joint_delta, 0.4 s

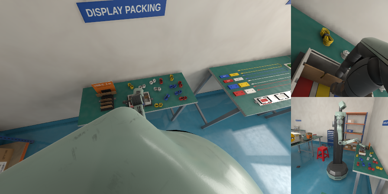R joints -71 0 114 -12 -71 15, 268 477 829, 8 9 -99, 56 82 12, 4, tips 20 39 149, 22 73 150, 8 52 86, -13 49 77. Torso joints 632. Base. Head 56 59. Camera 68 56 1597, 29 43 -85, 83 -56 0

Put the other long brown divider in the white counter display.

R467518539470445519499t500500500i500500500m500500503r500499503 B500500500 E500500
